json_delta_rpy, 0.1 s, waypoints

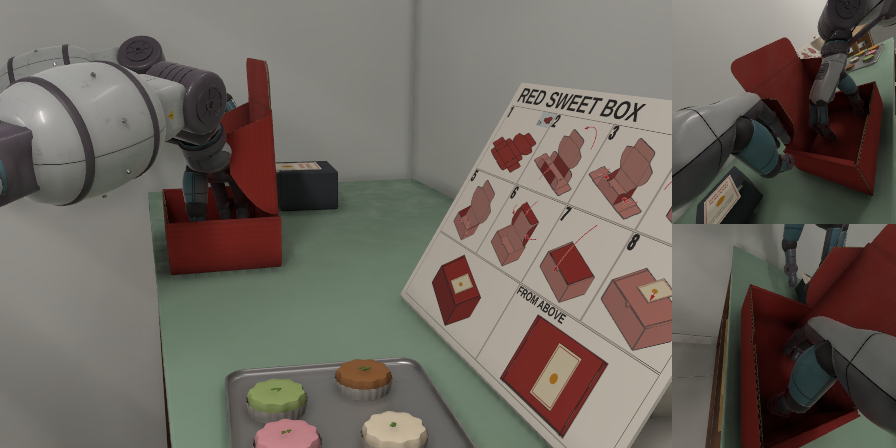R 707 135 22, 1 -1 -100, 51 86 0, 82, tips 20 7 153, 30 111 154, 7 107 154. L 738 306 114, 28 -30 -91, -63 65 -41, 21, tips 21 -37 153, 29 -78 154, 5 -80 154. Base. Camera 615 -918 318, 25 94 -25, 97 -25 0

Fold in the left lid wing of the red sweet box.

{"right": {"position": {"x": -0.8, "y": -2.1, "z": -14.6}, "rotation": {"roll": 0.3, "pitch": 0.7, "yaw": 0.0}, "thumb": {"thumb_x": 3.2, "thumb_y": 1.8, "thumb_z": 0.5}, "index": {"index_x": 0.0, "index_y": -1.8, "index_z": 0.6}, "middle": {"middle_x": -0.3, "middle_y": 2.9, "middle_z": 1.4}}, "left": {"position": {"x": -2.0, "y": -22.7, "z": -1.0}, "rotation": {"roll": 0.0, "pitch": -0.3, "yaw": -6.7}, "thumb": {"thumb_x": 0.1, "thumb_y": 0.3, "thumb_z": 0.0}, "index": {"index_x": 0.5, "index_y": -0.9, "index_z": 0.2}, "middle": {"middle_x": 0.0, "middle_y": -0.1, "middle_z": 0.0}}, "base": {"forward": -0.5, "left": -0.6, "turn_left": 0.0}}
